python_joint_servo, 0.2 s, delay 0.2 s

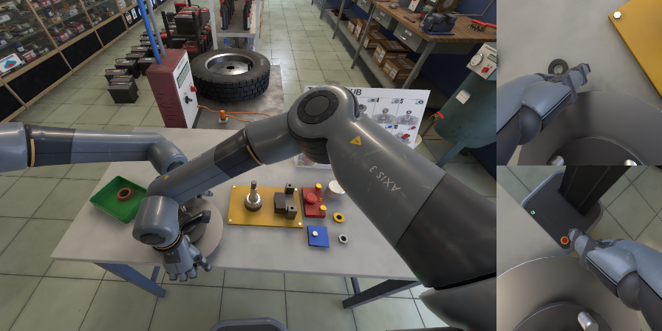R joints 97 5 -104 84 -81 58 90, 345 152 897, 58 4 -81, -81 -5 -59, 0, tips 67 95 79, 27 81 104, 6 85 111, -16 79 105. L joints 82 63 -105 97 -89 54 -127, 454 159 894, -57 -3 -82, -82 -4 57, 0, tips 67 -95 79, 27 -82 105, 6 -84 111, -16 -80 105. Torso joints 729. Head -2 49. Camera 133 -1 1481, 66 -3 -75, -4 -100 0
right.servo_j([1.693, 0.091, -1.820, 1.463, -1.421, 1.006, 1.576])
right.gripper.move(0.000)
right.move_thumb(0.067, 0.095, 0.079)
right.move_index(0.027, 0.081, 0.104)
right.move_middle(0.006, 0.085, 0.111)
right.move_ring(-0.016, 0.079, 0.105)
left.servo_j([1.424, 1.099, -1.839, 1.698, -1.557, 0.951, -2.223])
left.gripper.move(0.000)
left.move_thumb(0.067, -0.095, 0.079)
left.move_index(0.027, -0.082, 0.105)
left.move_middle(0.006, -0.084, 0.111)
left.move_ring(-0.016, -0.080, 0.105)
torso.move(0.729)
head.move(-0.037, 0.851)

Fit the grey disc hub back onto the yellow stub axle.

right.servo_j([1.683, 0.118, -1.810, 1.453, -1.404, 1.013, 1.535])
right.move_index(0.026, 0.074, 0.101)
right.move_ring(-0.015, 0.072, 0.102)
left.servo_j([1.436, 1.089, -1.832, 1.685, -1.569, 0.957, -2.212])
left.move_index(0.026, -0.075, 0.103)
left.move_ring(-0.015, -0.072, 0.102)
torso.move(0.730)
